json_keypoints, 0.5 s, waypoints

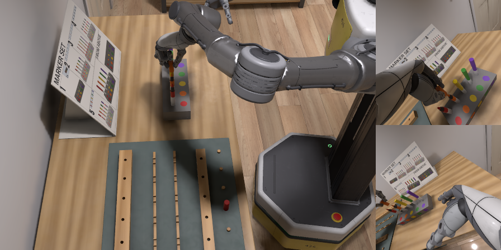R 527 -188 139, -2 90 -43, 91 -16 -38, 104, tips 9 -10 133, 25 112 135, 6 113 135, -11 113 131. L 642 111 196, 0 1 -100, -98 18 0, 7, tips 17 -39 134, 26 -62 136, 7 -62 135, -12 -47 60. Base. Camera 460 1104 1145, 8 -62 -78, -99 -13 0
{"right": {"points": [528.6, -296.1, 190.1, 470.3, -177.6, 162.4, 583.1, -197.5, 115.7], "thumb": [8.8, -10.0, 133.1], "index": [24.8, 112.3, 134.9], "middle": [6.5, 112.7, 135.3], "ring": [-11.4, 113.1, 131.3]}, "left": {"points": [642.1, 110.2, 315.8, 629.2, 113.7, 195.8, 655.8, 108.8, 195.9], "thumb": [16.6, -38.8, 134.0], "index": [25.7, -61.8, 136.0], "middle": [6.5, -62.3, 135.2], "ring": [-11.5, -46.9, 60.1]}, "base": [0.0, 0.0, 0.000]}

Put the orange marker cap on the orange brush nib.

{"right": {"points": [528.4, -294.2, 191.9, 469.4, -176.4, 162.2, 582.7, -196.2, 116.6], "index": [24.9, 112.2, 134.9]}, "left": {"points": [642.5, 110.0, 311.1, 633.4, 112.1, 191.1, 653.1, 108.3, 191.2], "thumb": [16.6, -50.9, 130.4], "index": [24.1, -54.7, 133.7], "middle": [6.4, -57.5, 133.2], "ring": [-11.6, -47.0, 60.1]}, "base": [-0.1, 0.0, 0.000]}
